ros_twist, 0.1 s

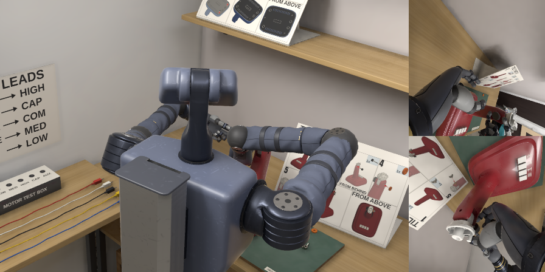R 591 124 246, 95 30 -9, -10 0 -100, 22, tips 15 21 124, 15 73 125, 6 43 71, -10 41 62, -22 39 57. L 678 244 224, -19 -98 1, -69 14 71, 42, tips 15 -18 124, 23 -75 125, 6 -75 125, -10 -40 66, -22 -39 60. Base. Camera -828 -550 1110, 75 46 -47, 54 -84 5

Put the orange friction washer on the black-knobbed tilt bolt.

right_twist: {linear: {x: 0.000, y: 0.000, z: 0.000}, angular: {x: 0.00, y: 0.00, z: 0.00}}
right_gripper: {position: 0.022}
right_thumb: {thumb_x: 0.000, thumb_y: 0.000, thumb_z: 0.000}
right_index: {index_x: 0.000, index_y: 0.000, index_z: 0.000}
right_middle: {middle_x: 0.003, middle_y: -0.004, middle_z: 0.015}
right_ring: {ring_x: 0.000, ring_y: 0.001, ring_z: 0.016}
right_little: {little_x: 0.000, little_y: 0.000, little_z: 0.000}
left_twist: {linear: {x: 0.000, y: 0.000, z: 0.000}, angular: {x: 0.00, y: 0.00, z: 0.00}}
left_gripper: {position: 0.042}
left_thumb: {thumb_x: 0.000, thumb_y: 0.000, thumb_z: 0.000}
left_index: {index_x: 0.000, index_y: 0.000, index_z: 0.000}
left_middle: {middle_x: 0.000, middle_y: 0.000, middle_z: 0.000}
left_ring: {ring_x: 0.000, ring_y: 0.000, ring_z: 0.000}
left_little: {little_x: 0.000, little_y: 0.000, little_z: 0.000}
cmd_vel: {linear: {x: 0.000, y: 0.000}, angular: {z: 0.00}}
